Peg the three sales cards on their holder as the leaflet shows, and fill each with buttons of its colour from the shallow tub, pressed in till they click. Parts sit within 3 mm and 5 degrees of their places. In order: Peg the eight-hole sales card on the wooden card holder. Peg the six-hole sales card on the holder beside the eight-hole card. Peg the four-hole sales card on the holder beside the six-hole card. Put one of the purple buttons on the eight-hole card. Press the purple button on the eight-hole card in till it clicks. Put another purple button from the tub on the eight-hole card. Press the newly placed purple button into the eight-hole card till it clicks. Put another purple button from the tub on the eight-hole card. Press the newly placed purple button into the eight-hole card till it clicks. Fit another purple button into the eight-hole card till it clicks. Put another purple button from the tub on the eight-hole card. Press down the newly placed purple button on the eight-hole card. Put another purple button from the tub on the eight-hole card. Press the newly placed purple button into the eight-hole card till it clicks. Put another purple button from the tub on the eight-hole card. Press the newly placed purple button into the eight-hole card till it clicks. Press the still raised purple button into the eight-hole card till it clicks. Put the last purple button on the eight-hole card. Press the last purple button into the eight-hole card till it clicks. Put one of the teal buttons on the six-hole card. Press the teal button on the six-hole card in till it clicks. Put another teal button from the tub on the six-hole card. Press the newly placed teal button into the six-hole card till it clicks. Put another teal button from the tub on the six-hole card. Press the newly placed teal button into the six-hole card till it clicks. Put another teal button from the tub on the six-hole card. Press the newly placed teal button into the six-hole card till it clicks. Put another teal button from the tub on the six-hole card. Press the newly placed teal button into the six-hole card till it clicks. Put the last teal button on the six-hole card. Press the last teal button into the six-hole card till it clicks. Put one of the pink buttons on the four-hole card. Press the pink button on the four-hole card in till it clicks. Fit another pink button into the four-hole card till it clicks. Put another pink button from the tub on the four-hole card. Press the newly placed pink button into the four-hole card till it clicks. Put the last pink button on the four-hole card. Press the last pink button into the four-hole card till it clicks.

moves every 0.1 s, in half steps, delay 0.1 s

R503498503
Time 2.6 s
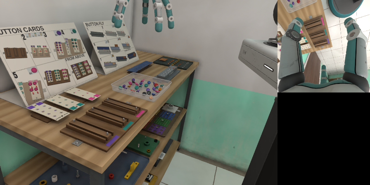C524 R504512408500600500487500401158t500410647i585472647m553573647r447573647l415472647e597408409

B502503500
B506509500
B512519500
B519529500
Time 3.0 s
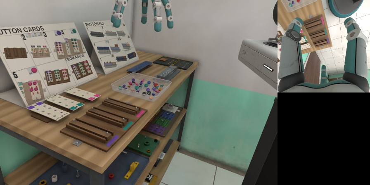C524 R502511406500600500487500401158t500410647i585472647m553573647r447573647l415472647e596408407

B524537499
B529544499
R499500497 B532549500
B535553500
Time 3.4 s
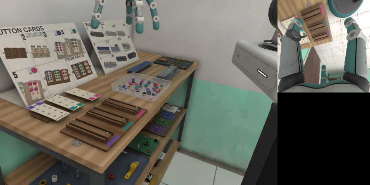C524 R489511391500600500487500401158t500410647i585472647m553573647r447573647l415472647e584408394

B536556499
B537557499
B536556500
B535553500
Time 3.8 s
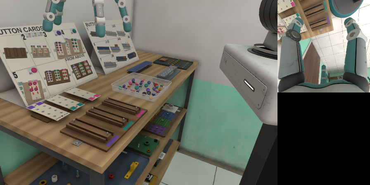C524 R470512369500600501487501401158t500410647i585472647m553573647r447573647l415472647e566408373

B532549499
B528543499
B523535500
B518527500
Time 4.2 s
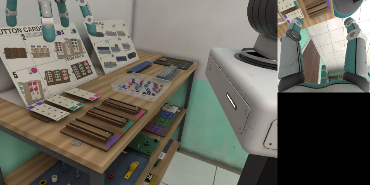C524 R455512351500600501487501401158t500410647i585472647m553573647r447573647l415472647e550408354

B512518500
B505508500
hold
hold
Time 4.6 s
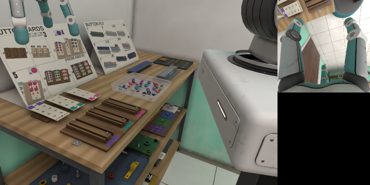C524 R450512345500600501487501401158t500410647i585472647m553573647r447573647l415472647e543408346

hold
hold
hold
hold
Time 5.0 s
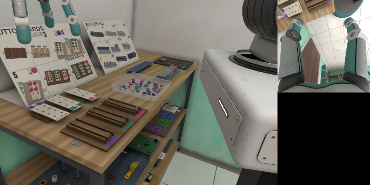C524 R450512346500600501487501401158t500410647i585472647m553573647r447573647l415472647e543408346

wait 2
Ri503499499l497499499
Ri512496494l488496494
Ri519494489l481494489
Ri516495491l484495491
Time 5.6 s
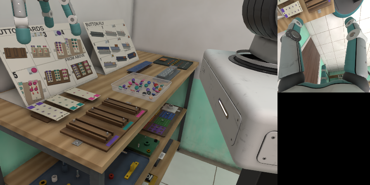C524 R450512346500600500487501401158t500410647i589471646m553573647r447573647l411471646e543408346

Ri513496491l487496491
Ri512496491l488496491
hold
hold
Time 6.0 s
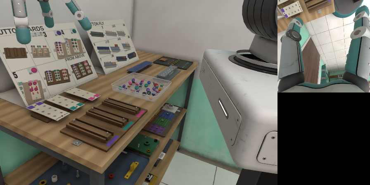C524 R450512346500600500487501401158t500410647i607465634m553573647r447573647l393465634e543408346

R497490522500502500500
R492482546500504500500t500502500m499499500r501499500
R486488573500506500500t500505500m497496500r503496500
R482502591500510500500t500508500m495493500r505493500
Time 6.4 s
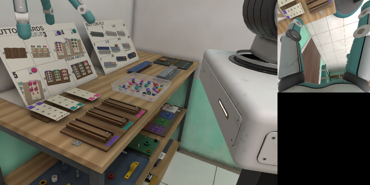C524 R449510350500600501485501401158t500410647i612463629m553572647r447572647l388463629e543408347

R479516600500512500500t500510500m494492500r506492500
R480526598500512500500t500510500m494491500r506491500
R481538595499512502500t500508500m494491500r506491500
R483548589501510503500t500506500m494491500r506491500
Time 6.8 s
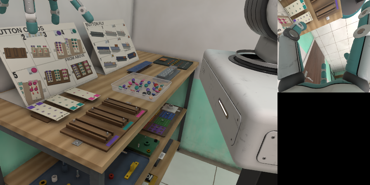C524 R444513370501600500478500403141t500422647i612463629m546563647r454563647l388463629e536410352

R485558583502510501500t500505500m493491500r507491500
R484564577502510501500t500506500m493491500r507491500
R487574569502510501500t500507500m493491500r507491500
R489580562501510503500t500508500m493491500r507491500
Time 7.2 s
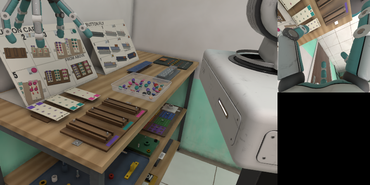C524 R440525388501600499470500405118t500429647i612463629m539553647r461553647l388463629e525415360

R492586552501510503500t500508500m493491500r507491500
R493590544501510503500t500508500m493491500r507491500
R495596536500510500500t500508500m497496500r503496500
R497598530500510500500t500508500m497496500r503496500
